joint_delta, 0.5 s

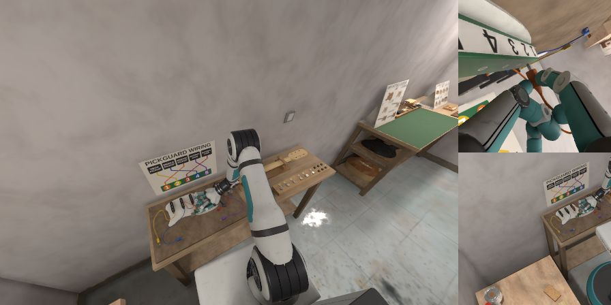R joints 8 57 107 69 64 -169, 504 148 908, -6 86 -51, -14 50 86, 38, tips 0 28 100, 10 1 148, 16 21 108, -16 22 108, -12 1 149. Torso joints 788. Base. Camera 20 154 1742, 69 -28 -67, -38 -93 0

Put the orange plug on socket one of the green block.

R499505497501498499499t500500500i487499494m500500500r500500500l514498494 B500500500
